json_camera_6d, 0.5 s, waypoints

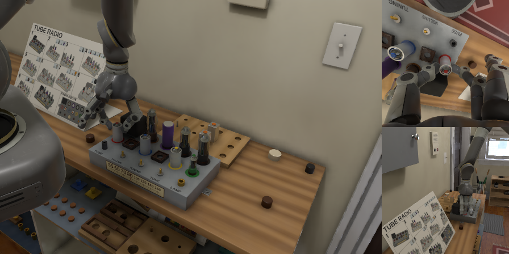R -220 -6 949, -12 84 53, -97 -21 11, 22, tips 0 -23 175, 30 98 175, 0 22 177, -30 94 176. Base. Camera 610, 7 -85 -52
{"arm": {"position": [-0.220, -0.006, 0.949], "rotation": [-0.206, 0.502, -0.840, -0.971, -0.211, 0.112], "gripper": 0.022, "thumb": [0.000, -0.023, 0.175], "index": [0.030, 0.098, 0.175], "middle": [0.000, 0.022, 0.177], "ring": [-0.030, 0.094, 0.176]}, "base": [0.000, 0.000, 0.000]}

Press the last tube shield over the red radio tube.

{"arm": {"position": [-0.221, 0.005, 0.955], "rotation": [-0.206, 0.499, -0.842, -0.970, -0.217, 0.108], "gripper": 0.008, "thumb": [0.000, 0.003, 0.163], "index": [0.030, 0.098, 0.176], "middle": [0.000, -0.017, 0.157], "ring": [-0.030, 0.094, 0.176]}, "base": [0.000, 0.000, -0.001]}
